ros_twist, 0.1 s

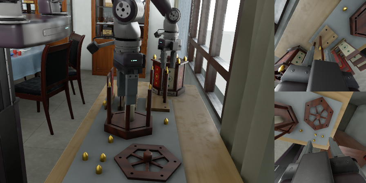R 432 -281 234, 1 0 -100, 44 -90 0, 58. L 568 230 209, 0 0 -100, -86 -51 0, 40. Base. Camera 497 -927 471, -5 94 -32, 100 7 4

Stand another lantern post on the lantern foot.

right_twist: {linear: {x: 0.000, y: 0.000, z: 0.000}, angular: {x: 0.00, y: 0.00, z: 0.00}}
right_gripper: {position: 0.058}
left_twist: {linear: {x: 0.000, y: -0.001, z: -0.087}, angular: {x: 0.05, y: -0.03, z: 0.00}}
left_gripper: {position: 0.040}
cmd_vel: {linear: {x: 0.000, y: 0.000}, angular: {z: 0.00}}
